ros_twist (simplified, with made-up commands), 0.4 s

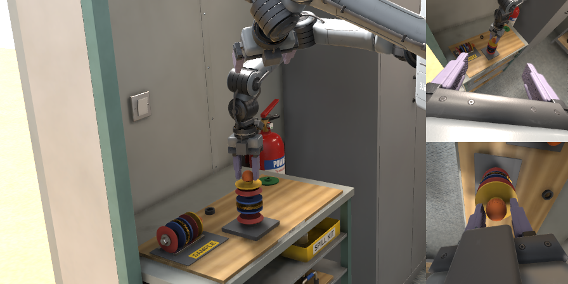R 513 -324 191, 0 0 -100, 89 -46 0, 44. L 537 119 612, -3 -84 -54, -100 -2 9, 94. Base. Camera 773 1343 835, -9 -95 -30, -99 12 -7

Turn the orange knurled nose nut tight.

right_twist: {linear: {x: 0.000, y: -0.001, z: -0.001}, angular: {x: 0.00, y: 0.00, z: 1.96}}
right_gripper: {position: 0.044}
left_twist: {linear: {x: 0.000, y: 0.000, z: 0.000}, angular: {x: 0.00, y: 0.00, z: 0.00}}
left_gripper: {position: 0.094}
cmd_vel: {linear: {x: 0.000, y: 0.000}, angular: {z: 0.000}}
